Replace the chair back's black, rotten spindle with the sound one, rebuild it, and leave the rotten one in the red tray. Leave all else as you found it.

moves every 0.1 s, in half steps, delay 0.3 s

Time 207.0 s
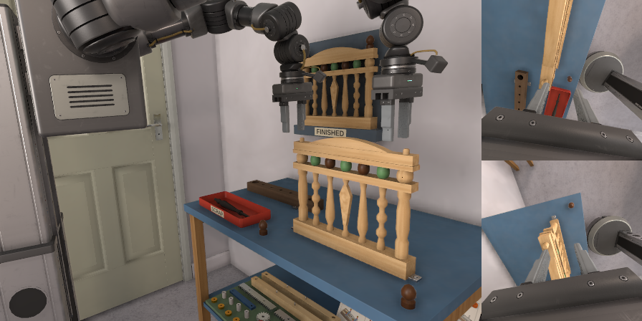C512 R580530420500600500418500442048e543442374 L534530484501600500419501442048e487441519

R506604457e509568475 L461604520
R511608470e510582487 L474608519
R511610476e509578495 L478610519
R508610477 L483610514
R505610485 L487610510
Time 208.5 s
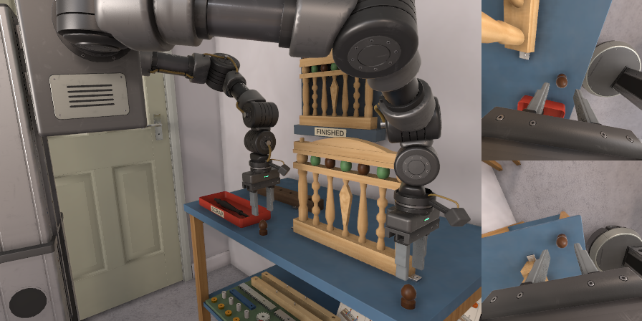C512 R579591397500600500418500442048e545482364 L513592490500600500419500442048e486484530

R498508499 L499510502
R498522499 L499522502
R498538499 L499536502499502502500
R500548500 L500544500
R500548500 L500548500e488548497
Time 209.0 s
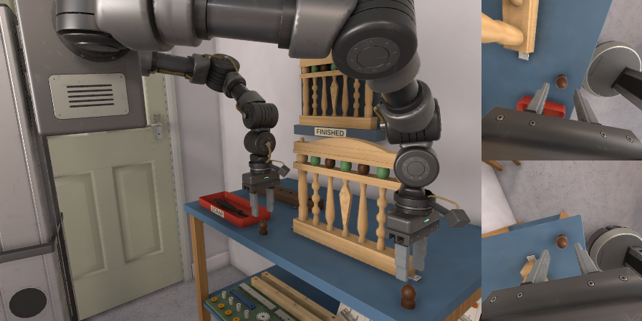C512 R579592397500600500418500442048e545483364 L513593490500600500419500442048e486484530

R500544500498500499500 L500544500
R500534500 L499536502
R499528502 L500526500
R500516500 L500514500
hold
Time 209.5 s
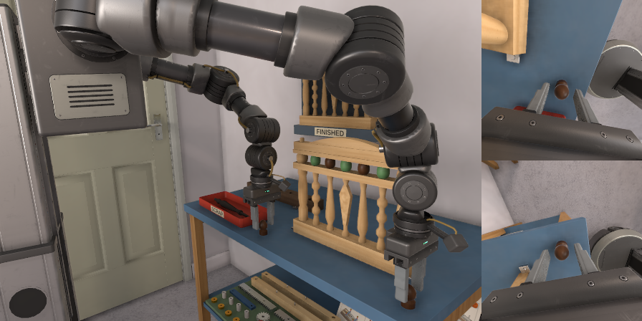C512 R579604397500600500418499442048e544491368 L513604490499600500418499443048e485494528

hold
R500498500500500500460 L497500501500500500460
R500498500500500500460 L499500502500500500460
R500498500500500500460 L500500500500500500460
R500500500500500500469 L500500500500500500460
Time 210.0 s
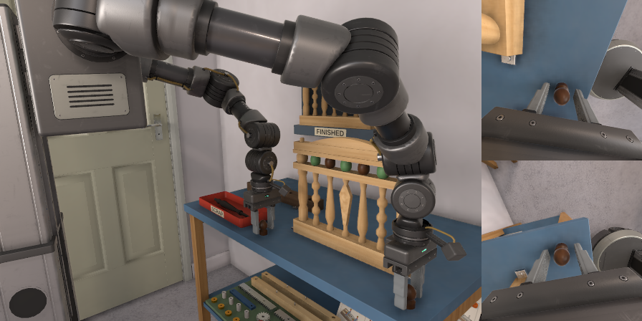C512 R579607397500600499418500442048e543494370 L513606490500600500418500443048e484497527

L500500500500500500468
L500500500
hold
hold
hold
hold
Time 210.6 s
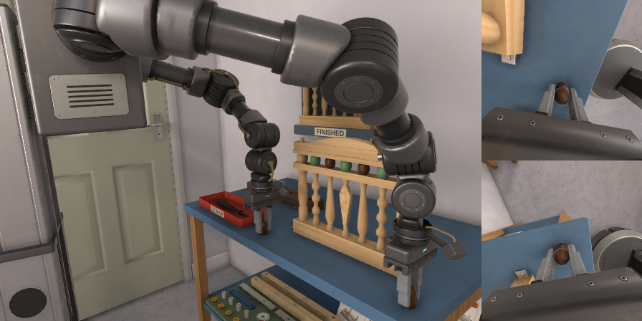C512 R579607397500600499418499442026e543494370 L513607490499600500418499443026e484497527

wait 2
R500486500 L500482500
R500464500e507466485 L500462500
R500432500e512442477 L500432500
R500406500e510424467 L500408500
R499386502 L502388501
R499380502 L500382500
R499380502 L500382500
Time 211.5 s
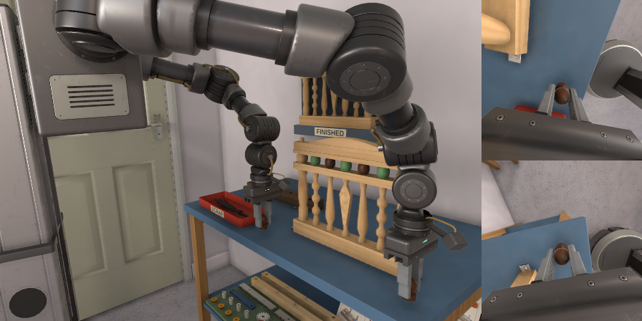C512 R579600397500600499418500442026e544488367 L513600490500600500418500443026e485492529

R501380503 L502380501
R501378503 L504378502
R500380504e492420483 L502380501
R500378504 L503380499
R503380508 L508380501
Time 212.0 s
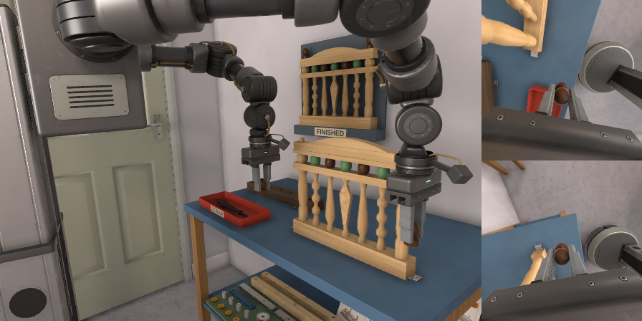C512 R579574398500600500418500442026e545468358 L513573490500600500418500443026e485471535

R507384523 L524384500e487402485
R513396543 L544396500e491402467
R523416572 L572416500e502430451
R530438590 L594438501e515462437
R532462600 L605462501e523484425
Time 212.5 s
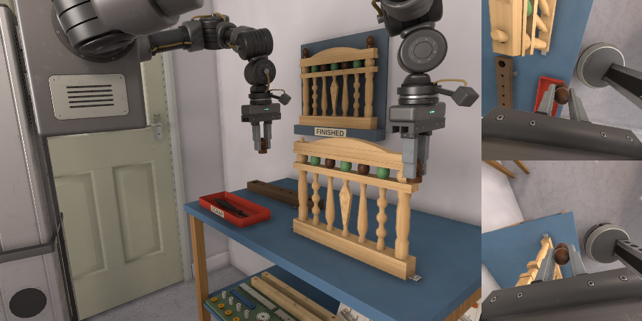C512 R579543399500600500418500442026e543450356 L515543491500600500418500442026e482448536

R530480595 L600480501
R521504571 L574504500
R513522543 L547522499
R507534519 L520536500
R502536505 L506536501
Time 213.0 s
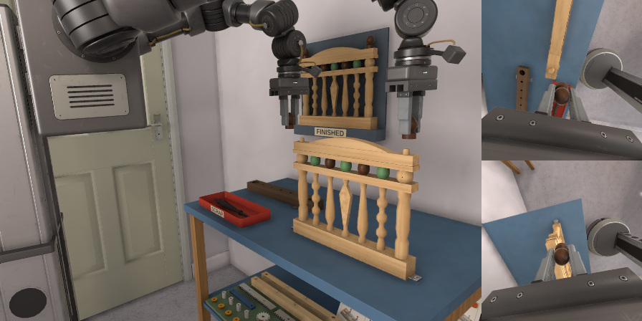C512 R587526421499600499418499442026e543443380 L537525490499600499418499442026e486438520

R500532500 L502534501
R500530500 L500532500
R502528501 L500530500
R500528500 L500528500
R499532502 L501530503e504526506
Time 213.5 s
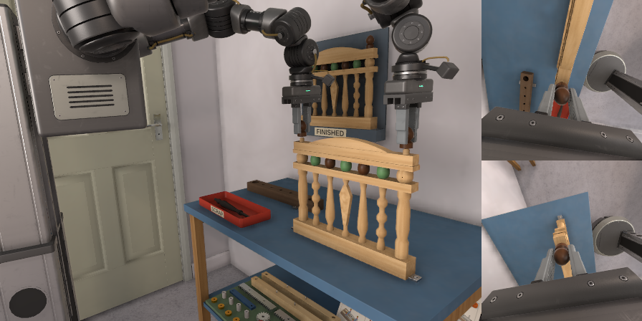C512 R589532427500600499418499442026e544449388 L544532490499600500418499443026e489445514

R503538503 L503536503e506534507
R503540503 L504538502e503528508
Le501520507
L504540502
hold
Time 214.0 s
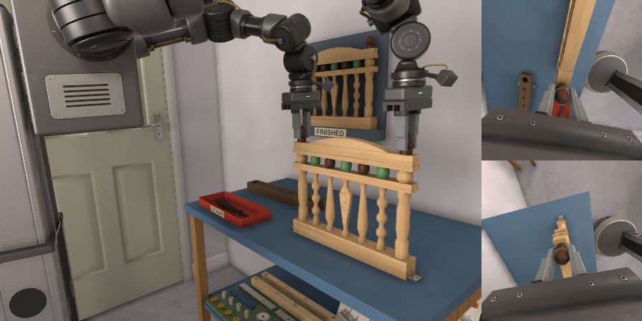C512 R589536427500600500418500442026e544451389 L544535490500600500418500443026e490448514

hold
R501530503 L504528502
R502520501 L502518501
R500508500 L502506501
R498500499 L499498502
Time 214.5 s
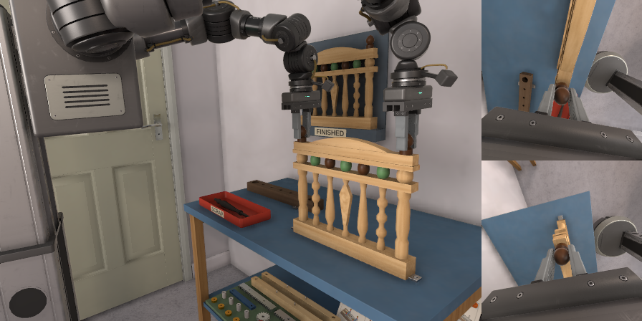C512 R589536427501600500418500443026e544451389 L544535490500600500418500442026e490449514

R497498501 L499496502
L497494501
hold
hold
hold
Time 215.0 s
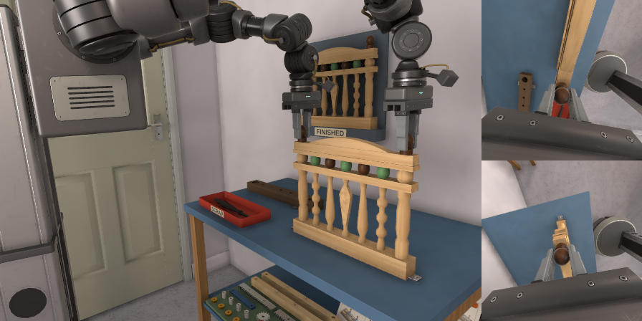C512 R589536427500600499418500442026e544450387 L544535490500600500418500443026e490448515

L497498501
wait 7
R498498499500500500526 L497498501500500500526
hold
hold
hold
R500500500500500500539 L500502500500500500538
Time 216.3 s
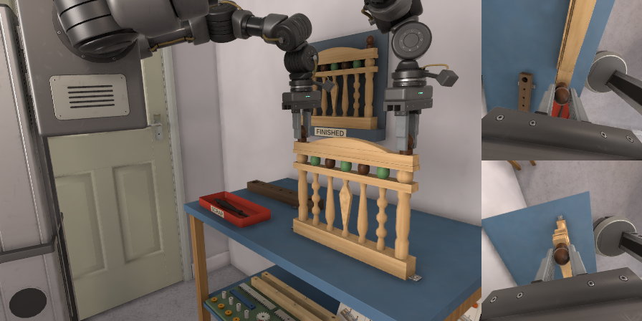C512 R589536427500600500418500442026e544450387 L544535490500600500418500442026e490448515

R500492500 L501492498
R500476500 L501474498
R498454499 L499450497
R495432498e487450499 L495430498
R481424489e485438480 L482424487
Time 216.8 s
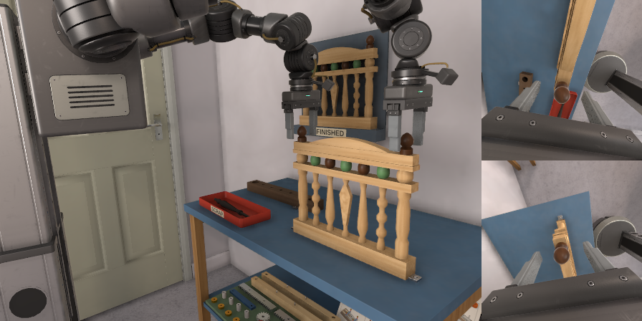C512 R589534427500600500418500442087e544450387 L544534490500600500418500442087e490447515

R465432476e485438456 L464434477e475438506
R460450471e486446448 L460452471e476446509
R466466474e488460458 L465466476
R479482484e492478474 L479482484
hold
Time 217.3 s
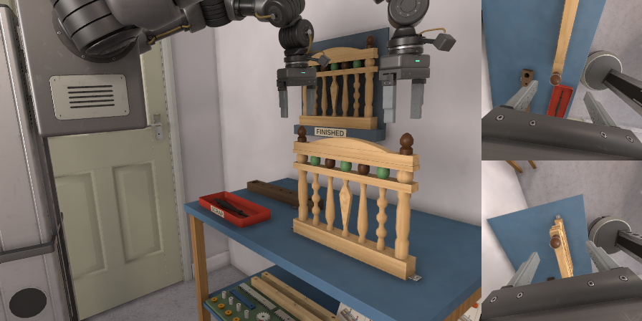C512 R584519424500600500418500442090e541438383 L539518487500600500418500443090e486436515

R499500502
hold
hold
hold
hold
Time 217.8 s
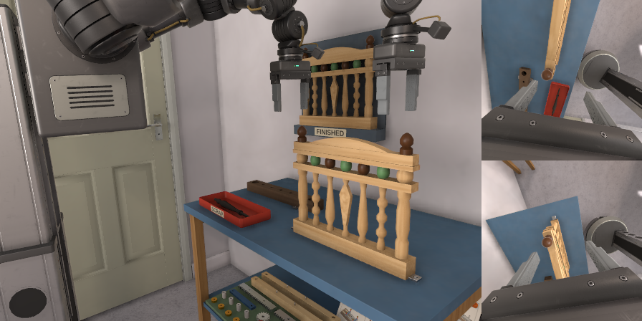C512 R581515421500600500418500442090e539433376 L536515485500600500418500442090e484431516

L499500497
R500500500
hold
hold
hold
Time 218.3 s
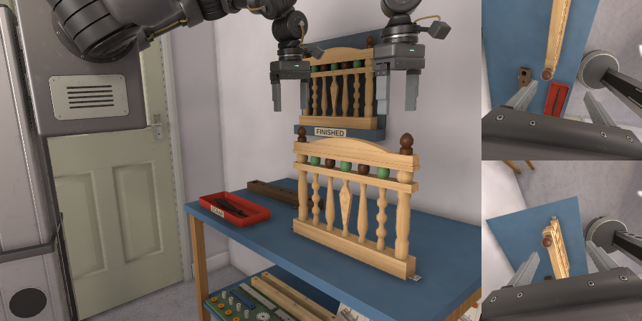C512 R580515421500600500418500442090e539433377 L536515484500600500418500442090e484431516

hold
hold
hold
hold
hold
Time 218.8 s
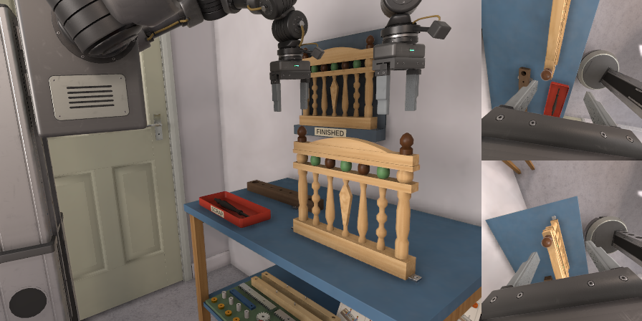C512 R580515421500600500418500442090e539433376 L535515484500600500418500442090e484431516

hold
hold
hold
hold
hold
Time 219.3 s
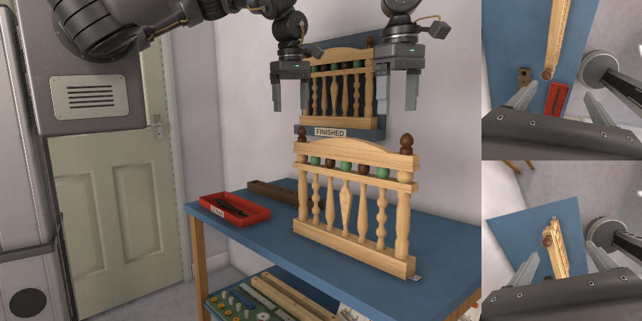C512 R580515421500600500418500442090e539433376 L536515484500600500418500442090e484431516

done
